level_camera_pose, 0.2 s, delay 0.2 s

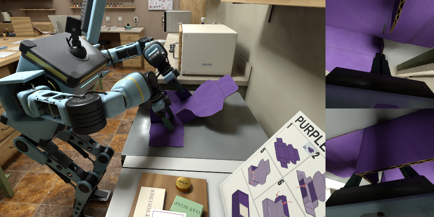R 36 473 755, 49 87 -4, 8 1 100, 92. L 101 420 975, 63 77 -9, 9 4 99, 3. Base. Camera 491, 0 48 88, 100 0 0
R509618439549587496508501600092 L525605494563577491509504599003 B500500500

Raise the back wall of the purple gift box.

R509621438550586493509503600092 L519610493560579490511504599004
